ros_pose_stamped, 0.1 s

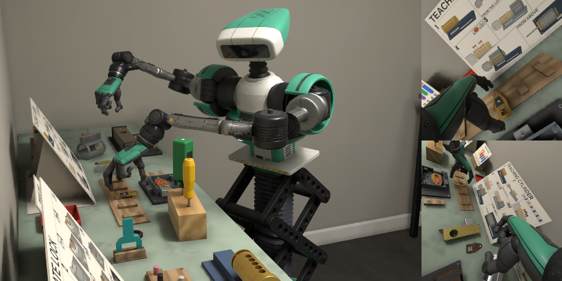R 365 -443 180, 1 -1 -100, 95 32 1, 30, tips 16 16 107, 16 78 108, 6 44 74, -10 41 66, -22 39 59. L 565 -103 49, 2 -2 -100, -86 51 -2, 82, tips 15 2 124, 24 -95 125, 6 -95 125, -10 -41 65, -21 -40 59. Base. Camera 1436 1101 577, -69 -67 -26, -69 72 -1
right_pose: {position: {x: 0.3654, y: -0.4429, z: 0.1799}, orientation: {x: 0.582, y: 0.813, z: 0.000, w: 0.005}}
right_gripper: {position: 0.0296}
right_thumb: {thumb_x: 0.0160, thumb_y: 0.0162, thumb_z: 0.1068}
right_index: {index_x: 0.0159, index_y: 0.0780, index_z: 0.1077}
right_middle: {middle_x: 0.0063, middle_y: 0.0436, middle_z: 0.0739}
right_ring: {ring_x: -0.0098, ring_y: 0.0406, ring_z: 0.0658}
right_little: {little_x: -0.0216, little_y: 0.0386, little_z: 0.0592}
left_pose: {position: {x: 0.5650, y: -0.1027, z: 0.0494}, orientation: {x: -0.497, y: 0.868, z: -0.011, w: 0.003}}
left_gripper: {position: 0.0824}
left_thumb: {thumb_x: 0.0147, thumb_y: 0.0021, thumb_z: 0.1242}
left_index: {index_x: 0.0240, index_y: -0.0953, index_z: 0.1252}
left_middle: {middle_x: 0.0060, middle_y: -0.0954, middle_z: 0.1249}
left_ring: {ring_x: -0.0100, ring_y: -0.0407, ring_z: 0.0655}
left_little: {little_x: -0.0212, little_y: -0.0396, little_z: 0.0591}
base: {forward: 0.0000, left: 0.0000, turn_left: 0.000}

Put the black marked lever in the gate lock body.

right_pose: {position: {x: 0.3653, y: -0.4428, z: 0.1798}, orientation: {x: 0.582, y: 0.813, z: 0.000, w: 0.005}}
right_gripper: {position: 0.0295}
right_thumb: {thumb_x: 0.0159, thumb_y: 0.0159, thumb_z: 0.1065}
right_index: {index_x: 0.0161, index_y: 0.0783, index_z: 0.1079}
right_middle: {middle_x: 0.0063, middle_y: 0.0438, middle_z: 0.0736}
right_ring: {ring_x: -0.0099, ring_y: 0.0404, ring_z: 0.0653}
right_little: {little_x: -0.0211, little_y: 0.0388, little_z: 0.0586}
left_pose: {position: {x: 0.5652, y: -0.1021, z: 0.0448}, orientation: {x: -0.498, y: 0.867, z: -0.014, w: 0.007}}
left_gripper: {position: 0.0828}
left_thumb: {thumb_x: 0.0146, thumb_y: 0.0020, thumb_z: 0.1243}
left_index: {index_x: 0.0236, index_y: -0.0953, index_z: 0.1251}
left_middle: {middle_x: 0.0059, middle_y: -0.0951, middle_z: 0.1250}
left_ring: {ring_x: -0.0101, ring_y: -0.0407, ring_z: 0.0650}
left_little: {little_x: -0.0209, little_y: -0.0396, little_z: 0.0592}
base: {forward: -0.0001, left: 0.0001, turn_left: 0.000}
